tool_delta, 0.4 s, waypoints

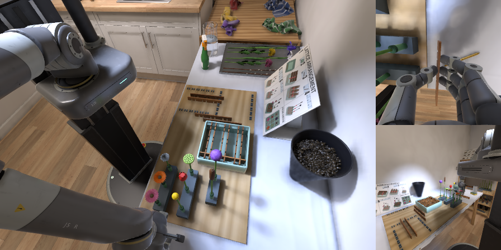R -168 744 79, 2 100 7, -25 7 -97, 0, tips 0 -13 175, 30 11 178, 0 11 178, -30 11 178. Base. Camera 835, -8 80 59, 100 10 0

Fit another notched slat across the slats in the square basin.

R499534471481500500499t500509496i500495498m500494498r500496499 B500500500
